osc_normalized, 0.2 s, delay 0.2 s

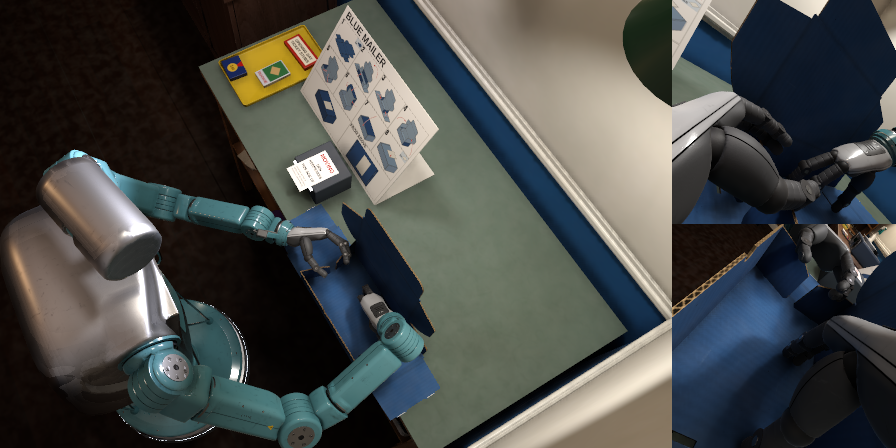R 552 -276 16, 5 1 -100, 11 99 2, 95, tips 15 -7 123, 21 103 125, 4 103 125. L 523 -135 78, 4 -99 -12, -99 -3 -15, 46, tips 22 -18 124, 21 -79 125, 6 -79 125. Base. Camera 299 -521 1407, 20 33 -92, 87 -49 1

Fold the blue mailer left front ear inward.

[-0.049, -0.022, 0.176, 0.007, -0.001, -0.022, -0.52, 0.008, 0.054, -0.002, 0.000, -0.059, 0.000, -0.004, -0.034, -0.006, 0.000, 0.000, 0.000, 0.000, 0.000, 0.000, -0.17, 0.000, 0.000, 0.000, 0.000, 0.000, 0.000, 0.000, 0.000, 0.000, 0.000, 0.000, 0.000]
